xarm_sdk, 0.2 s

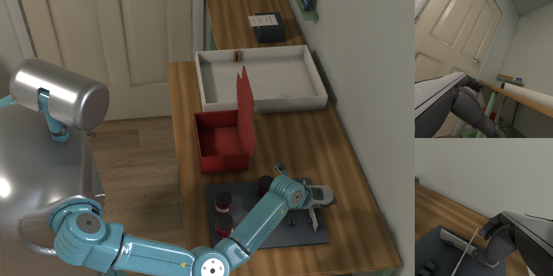R 748 -205 869, 17 31 -94, 95 -29 8, 34, tips 15 22 125, 22 71 125, 4 71 126. L 228 480 748, 95 -25 -21, -32 -85 -42, 96, tips 15 12 123, 21 -106 124, 4 -106 125. Base. Camera 139 -880 2049, 25 63 -73, 93 -36 1
right.set_servo_cartesian([748.0, -205.0, 869.1, 175.3, -20.1, 74.7])
right.set_gripper_position(301)
right.move_thumb(15.4, 22.2, 124.5)
right.move_index(21.7, 71.0, 125.5)
right.move_middle(3.7, 71.4, 125.5)
left.set_servo_cartesian([228.4, 480.2, 747.8, -116.5, -62.4, -80.9])
left.set_gripper_position(850)
left.move_thumb(15.1, 11.9, 123.1)
left.move_index(21.2, -105.6, 124.3)
left.move_middle(4.1, -106.1, 125.3)
base.move(0.0, 0.0, 0.0)

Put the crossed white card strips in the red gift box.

right.set_servo_cartesian([748.1, -205.1, 863.1, 175.3, -20.1, 73.7])
right.set_gripper_position(192)
right.move_thumb(15.4, 29.2, 124.5)
right.move_index(20.6, 66.0, 125.5)
right.move_middle(3.7, 65.4, 125.5)
base.move(0.2, -0.1, 0.0)
